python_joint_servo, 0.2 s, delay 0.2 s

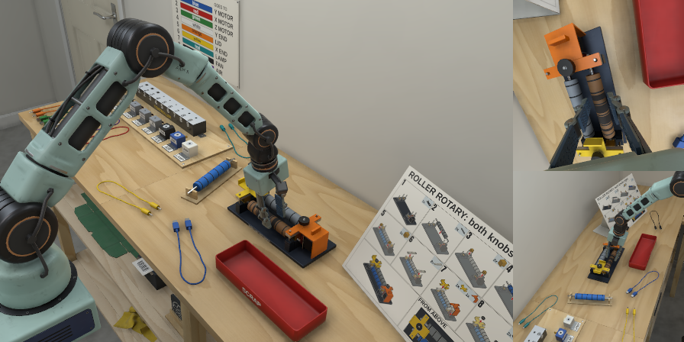R joints -7 45 -9 94 15 29 77, 621 6 65, 21 1 -98, -98 -3 -21, 40. Torso joints 435. Base. Camera -72 -739 888, 54 63 -56, 77 -64 2
arm.servo_j([-0.125, 0.788, -0.165, 1.649, 0.254, 0.510, 1.352])
arm.gripper.move(0.040)
torso.move(0.435)
base.move(0.000, 0.000, 0.000)

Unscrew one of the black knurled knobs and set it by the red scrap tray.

arm.servo_j([-0.240, 0.763, -0.331, 1.561, 0.281, 0.703, 1.668])
arm.gripper.move(0.044)
